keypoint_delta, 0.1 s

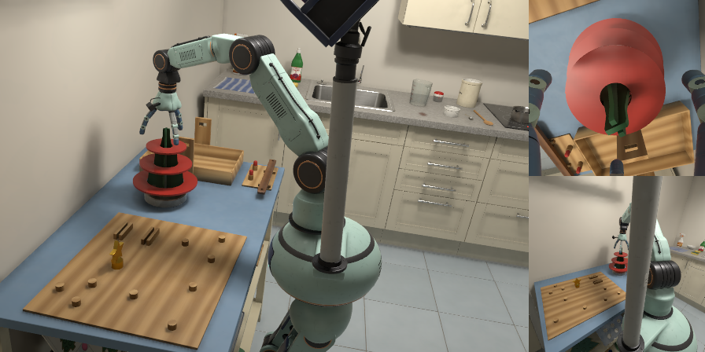R -282 614 1624, -1 100 0, -55 -1 83, 142, tips 0 -82 147, 71 41 147, -71 41 146. Base. Camera 869, 4 42 91, 100 -10 0

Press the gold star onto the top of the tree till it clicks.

R500453495500499498496500495t500502500i499499500m501499500 B500500500
